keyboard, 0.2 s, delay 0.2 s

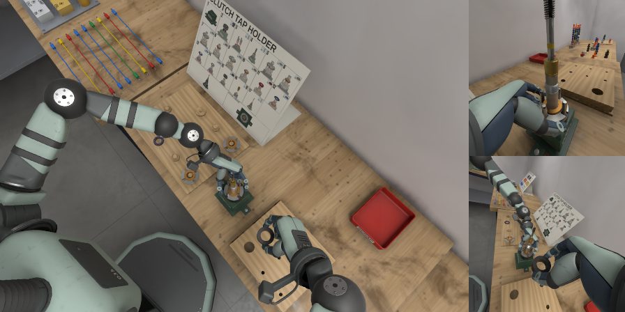R 49 578 61, -44 90 4, 9 0 100, 17, tips 12 19 104, 12 59 105, 5 38 53, -8 37 47. L -24 775 211, 8 71 -70, -99 0 -12, 38, tips 14 -5 105, 13 -75 105, 6 -37 53, -8 -36 47. Base. Camera 847, -3 93 38, 100 3 0

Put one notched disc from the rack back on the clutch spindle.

R> x15 L> z10 index -1 1 0 middle 0 0 2 ring 0 0 3
